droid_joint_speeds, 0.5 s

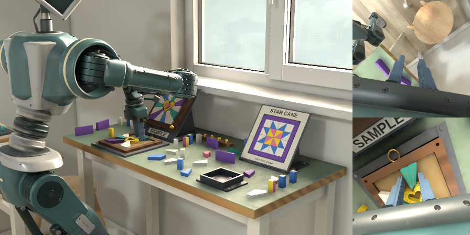R joints 76 18 -96 107 -113 86 -75, 381 -15 31, 12 -3 -99, -24 -97 0, 29. L joints 87 99 -85 130 -87 92 -22, 290 398 154, 0 -1 -100, 80 60 -1, 28. Torso joints 353. Base. Camera -763 -1481 572, 65 72 -25, 74 -68 -2

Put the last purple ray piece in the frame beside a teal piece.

[0.07, 0.18, 0.10, 0.14, 0.12, 0.12, 0.23, 0.74, 0.00, 0.00, 0.00, 0.00, 0.00, 0.00, 0.00, 0.75, 0.000, 0.000, 0.000, 0.000]
